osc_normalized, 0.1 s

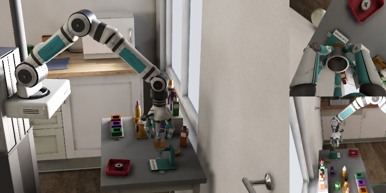R 654 -67 158, 0 0 -100, 6 100 0, 46, tips 0 -32 145, 29 -9 146, 18 24 145, -18 25 146, -30 -9 146. Camera 789 -1594 968, -12 92 -38, 99 12 -2

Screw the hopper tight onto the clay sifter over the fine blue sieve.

[0.001, -0.002, 0.000, -0.001, -0.001, -0.311, 0.61, 0.000, 0.000, 0.000, 0.000, 0.000, 0.000, 0.000, 0.000, 0.000, 0.000, 0.000, 0.000, 0.000, 0.000, 0.000]
